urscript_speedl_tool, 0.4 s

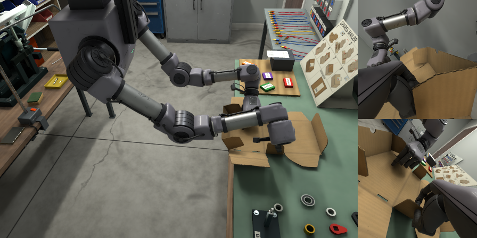R 350 771 670, 24 97 1, 27 -8 96, 0, tips 15 37 108, 21 49 110, 5 43 70, -11 40 62, -27 37 56. L 251 806 824, -10 95 -31, 11 32 94, 0, tips 21 -44 81, 21 -50 125, 5 -44 74, -11 -40 66, -27 -38 60. Base. Camera 1660, -4 67 74, 100 5 0

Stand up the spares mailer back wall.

speedl(in_tool([0.040, -0.001, -0.034, 0.00, -0.14, -0.01]), a=5) # right
rq_move(255) # right
set_thumb([0.000, 0.000, 0.000]) # right
set_index([0.000, 0.000, 0.000]) # right
set_middle([0.000, 0.000, -0.009]) # right
set_ring([0.000, 0.001, -0.007]) # right
set_little([0.000, 0.001, -0.007]) # right
speedl(in_tool([0.000, 0.000, 0.000, 0.00, 0.00, 0.00]), a=5) # left
rq_move(255) # left
set_thumb([0.000, 0.000, 0.000]) # left
set_index([0.000, 0.000, 0.000]) # left
set_middle([0.000, 0.000, 0.000]) # left
set_ring([0.000, 0.000, 0.000]) # left
set_little([0.000, 0.000, 0.000]) # left
set_base([0.000, -0.001, -0.002])
